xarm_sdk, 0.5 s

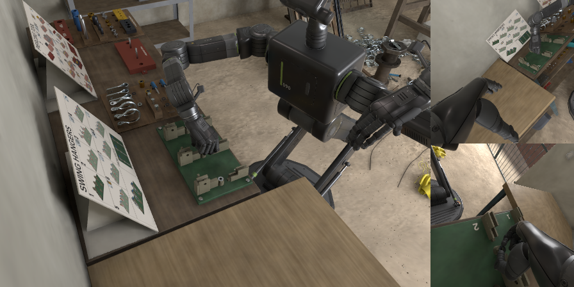R 486 -61 21, 14 -4 -99, -31 95 -8, 4, tips 18 32 106, 18 58 107, 6 44 67, -10 41 60, -22 40 55. L 326 366 311, 0 0 -100, -87 49 0, 96, tips 15 12 123, 21 -106 124, 4 -106 125, -13 -107 122, -28 -104 102. Base. Camera 999 547 861, -48 -52 -71, -75 67 2
right.set_servo_cartesian([486.3, -60.9, 21.4, -175.1, 7.1, -161.1])
right.set_gripper_position(34)
right.move_thumb(18.2, 32.1, 105.8)
right.move_index(18.4, 58.2, 107.5)
right.move_middle(6.3, 43.6, 67.4)
right.move_ring(-9.9, 41.3, 60.2)
right.move_little(-21.5, 40.0, 54.7)
left.set_servo_cartesian([325.9, 366.4, 311.2, 179.8, 0.0, -119.3])
left.set_gripper_position(850)
left.move_thumb(15.1, 12.0, 123.1)
left.move_index(21.1, -105.7, 124.2)
left.move_middle(4.0, -106.2, 125.3)
left.move_ring(-12.5, -106.9, 121.5)
left.move_little(-28.1, -104.4, 102.2)
base.move(0.0, 0.0, 0.0)

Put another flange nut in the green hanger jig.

right.set_servo_cartesian([487.4, -61.9, 18.9, -179.8, 0.2, -172.2])
right.set_gripper_position(13)
right.move_thumb(17.2, 32.8, 105.9)
right.move_index(19.2, 55.4, 106.0)
right.move_middle(6.3, 43.7, 66.4)
right.move_ring(-10.1, 41.5, 59.5)
right.move_little(-21.5, 41.0, 53.7)
left.set_servo_cartesian([325.9, 366.5, 311.1, 179.8, 0.0, -119.3])
